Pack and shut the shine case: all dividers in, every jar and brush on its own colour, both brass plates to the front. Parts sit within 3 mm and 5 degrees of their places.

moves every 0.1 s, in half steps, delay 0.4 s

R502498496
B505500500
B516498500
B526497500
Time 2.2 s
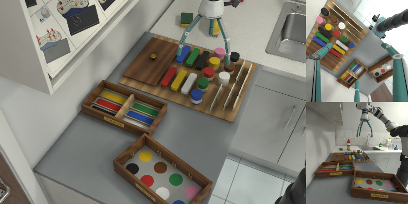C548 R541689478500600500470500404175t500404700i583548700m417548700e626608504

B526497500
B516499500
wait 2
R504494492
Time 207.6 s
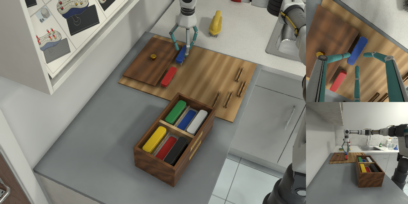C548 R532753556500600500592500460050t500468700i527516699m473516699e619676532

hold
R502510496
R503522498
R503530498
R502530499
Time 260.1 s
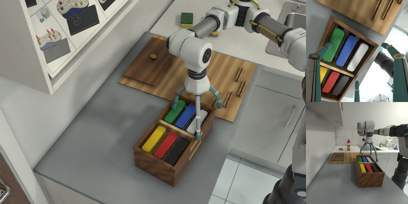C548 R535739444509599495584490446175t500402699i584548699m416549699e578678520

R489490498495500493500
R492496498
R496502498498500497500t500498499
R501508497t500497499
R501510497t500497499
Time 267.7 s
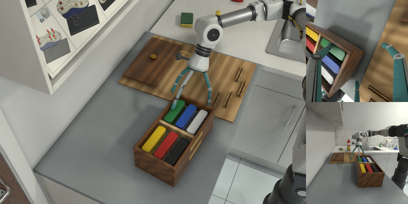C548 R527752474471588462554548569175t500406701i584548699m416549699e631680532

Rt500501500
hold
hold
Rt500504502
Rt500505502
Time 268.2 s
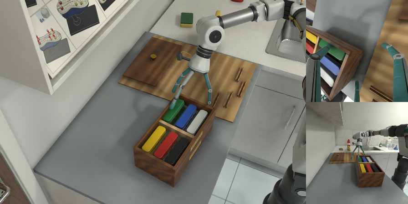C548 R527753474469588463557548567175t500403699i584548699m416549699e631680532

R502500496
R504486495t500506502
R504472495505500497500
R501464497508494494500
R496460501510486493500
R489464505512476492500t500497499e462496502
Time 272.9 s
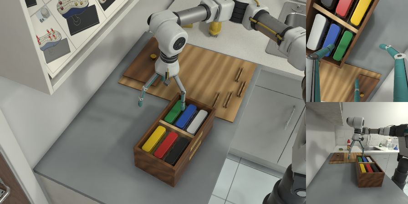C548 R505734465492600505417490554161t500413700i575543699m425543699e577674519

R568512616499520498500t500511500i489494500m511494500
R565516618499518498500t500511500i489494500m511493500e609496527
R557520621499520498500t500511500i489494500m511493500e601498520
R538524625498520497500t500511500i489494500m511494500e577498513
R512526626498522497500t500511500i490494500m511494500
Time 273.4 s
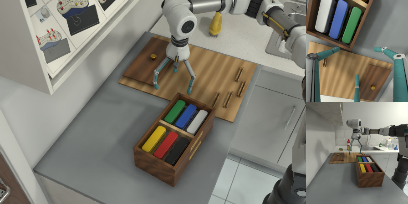C548 R517734485495600503423494563122t500431700i557533699m443533699e596674528

R480528623499522498500t500512500i490494500m510494500
R451528616499520498500t500512500i490494500m510494500
R430526609501520497500t500512500i490494500m510494500
R418526603501518497500t500512500i490494500m510494500
R413526599502518499500t500513500i491495500m509495500
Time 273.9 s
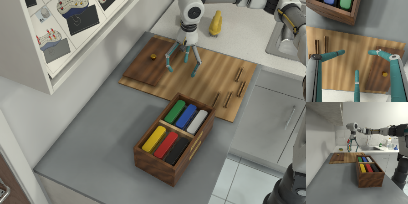C548 R527738510497600501433497574082t500450700i540523699m460523699e614674532

R412524597502518499500t500506500i496498500m504498500
R413522592500518500500
R418520586502518499500t500506498i493496498m507496498
R433516568503514501500t500503500i499499500m501499500
R453510547503510501500t500505499i495497499m505497499
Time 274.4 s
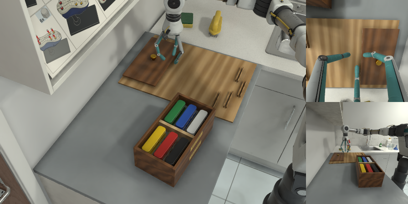C548 R513745534499600500444500583045t500470700i524514699m476514699e603676529

R475504527t500498501i502501501m497501501
R489500512i502501501m498501501
hold
hold
hold
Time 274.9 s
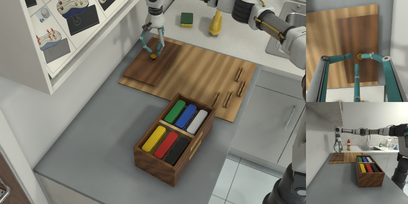C548 R498749550501600499453501588033t500477699i520512699m481511699e583677522

hold
R502514496
R502532496
R504546495
R502550496
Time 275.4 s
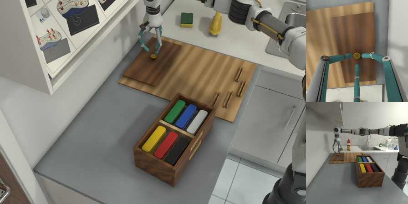C548 R496750553500600500454500589037t500475700i521513700m479512700e580677521

R502546496
R502540496
R502524496
R502510496
hold
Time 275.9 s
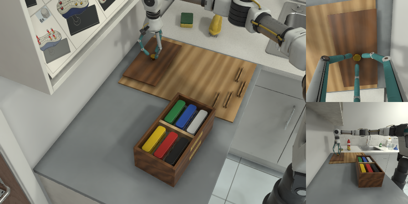C548 R496756552500600500454500589037t500475700i521513700m479512700e580680520

Rt500503500i498498500m503499500
R502500496t500505500i496497500m505497500
Rt500506500
Rt500505500i496498500m504497500
Rt500505500i496498500m504498500
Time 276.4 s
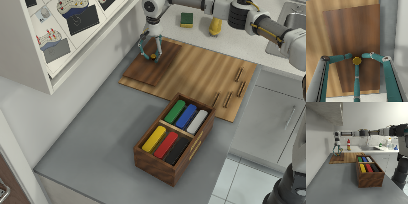C548 R496762552500600500454500589037t500475700i521513700m479512700e580682520

Rt500505500i496498500m504498500
Rt500506500i496498500m504498500
Rt500501500i495497500m500499500
Rt500507497i492495497m508495497
Rt500513495i484491493m517490493
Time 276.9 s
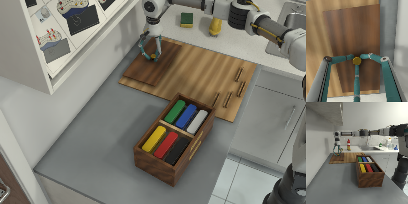C548 R496762552500600500454500589024t500482700i516509699m484509699e580682520

Rt500519493i478487490m524487490
Ri480488491
Rm521488491
hold
hold
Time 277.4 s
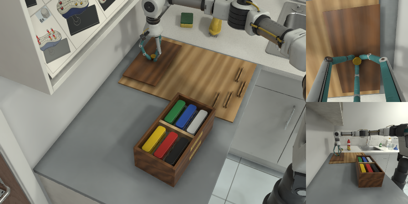C548 R496762552500600500454500589017t500485699i512507699m487508699e580682520

R502486499
R505472497
R513452491
R531434481
R560430468501502502500
R587438454
R609446444500504500500
R619450440i480488491m520486491
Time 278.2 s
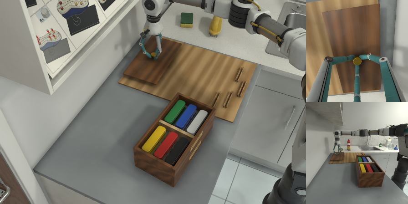C548 R497758552500600500454500589016t500486699i512507699m487508699e581681521

R622452437
R623452435497504499500
R619450430
R609446422
R581440405499504498500
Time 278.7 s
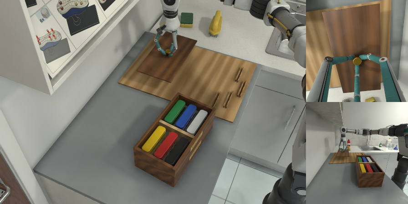C548 R516747543499600501456499590016t500486699i512507699m487508699e602677529

R549438391
R512440377498504497500e489486502
R488448370
R474464365499502498500
R470478362499504498500
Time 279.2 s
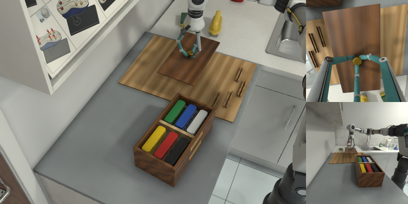C548 R537737528499600501458499591016t500486699i512507699m487508699e625674532

R469488361
R467492360
R467494360500504500500
R468496359
R469496361498504501500
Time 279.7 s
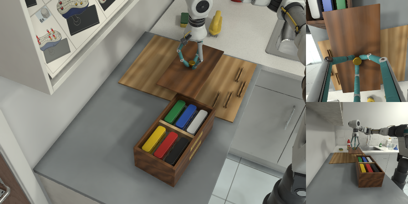C548 R534730502500600501460499592016t500486699i512507699m487508699e617672532

R469496361e400500465
R469496361498502501500
R469496361500502500500
R469498363500504500500
R469502368
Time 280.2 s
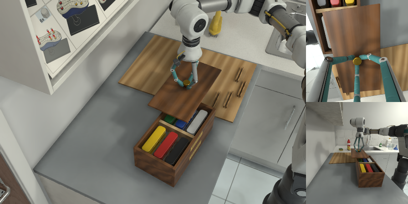C548 R527730473500600500462500593016t500486699i512507699m487508699e597673528

R474504382
R479504400498502501500
R485502425
R490500446
R494498467
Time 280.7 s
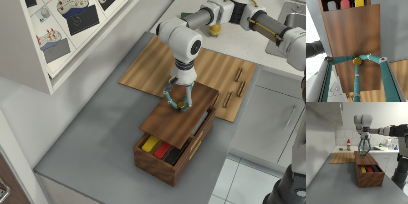C548 R520731446500600501464500593016t500486699i512507699m487508699e573673517

hold
hold
hold
hold
R502498496
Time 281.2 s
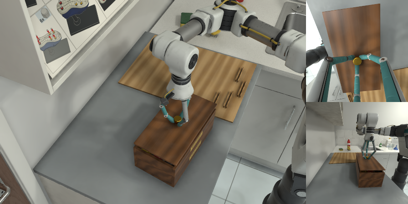C548 R517732433500600500465500594016t500486699i512507699m487508699e562674508

R501502494
R501506494m520485491
R501508494502502499500
R499508496
R501508497
R501508497
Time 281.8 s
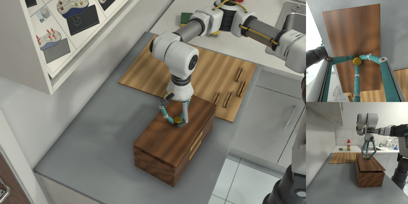C548 R517733433500600500465500594016t500486699i512507699m487508699e562674508

R502508496
hold
R502502496
hold
hold
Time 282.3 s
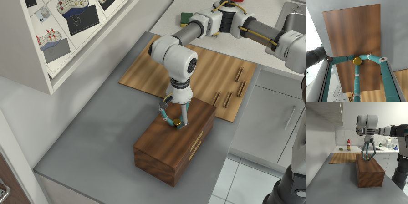C548 R516735433500600500465500594016t500486699i512507699m487508699e561676507

R503496498t500508497i490494496m510492496
R503490498t500500501i500500501m500500501
Rt500499500i501501500m499501500
Rt500499500i501501500m499501500
Rt500499499i501501499m499500499
R501494497t500498499i501500499m499500499
Rt500491500i507503499m493503499
Rt500489500i508504499m492504499
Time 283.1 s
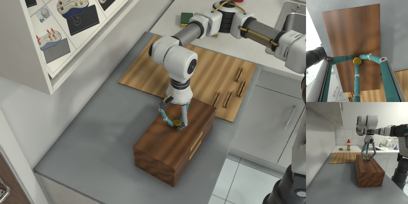C548 R516735433500600500465500594020t500484700i514508700m485509700e561676507

Rt500493500i506504500m494504500
Ri502501501m499501501
Rt500501501
hold
Ri499500500
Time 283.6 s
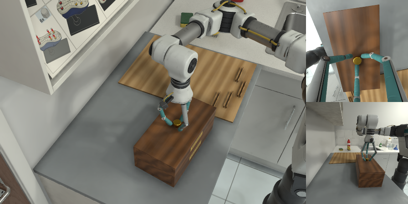C548 R516735433500600500465500594037t500475699i521512699m478512699e561676507

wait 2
R502482496
R502466496
R501450497
R502442496
R503434498e504454502
R507428495e506436505
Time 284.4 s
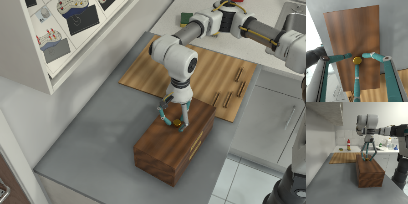C548 R516734433500600500465500594041t500473700i523513700m477513700e561675507

R523424491
R541430486e514446510
R558438479e518442509
R569452477500500500500e522446511
R563468478e521462512
